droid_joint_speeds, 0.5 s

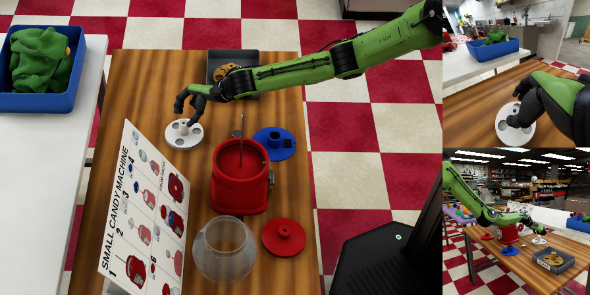R joints 14 35 66 -45 96, 571 -529 83, 57 8 -82, 14 -99 0, 44, tips 15 17 124, 24 76 125, 6 76 125, -10 40 66. Torso joints 748. Base. Camera 991 616 1406, -27 -58 -77, -91 41 1

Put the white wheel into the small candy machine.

[0.08, -0.06, -0.33, 0.31, -0.12, 0.54, 0.000, 0.000, 0.000, 0.000, 0.000, 0.000, 0.000, 0.000, 0.000, 0.000, 0.000, 0.000, 0.000, 0.000, 0.000, 0.000]
